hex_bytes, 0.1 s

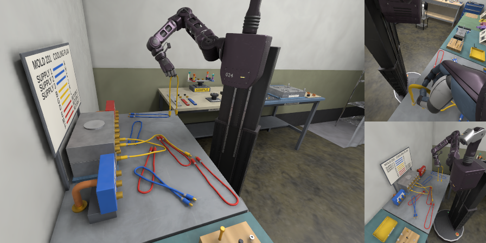R -34 208 1005, 36 84 40, 47 21 -86, 1, tips 15 26 90, 16 43 92, 5 37 53, -9 36 47, -18 35 43. Base. Camera 572, 3 44 90, 100 -7 0

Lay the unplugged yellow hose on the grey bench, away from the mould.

8088128C080A7D67DBFFF800800800800800800800800800800800800800800800800800800
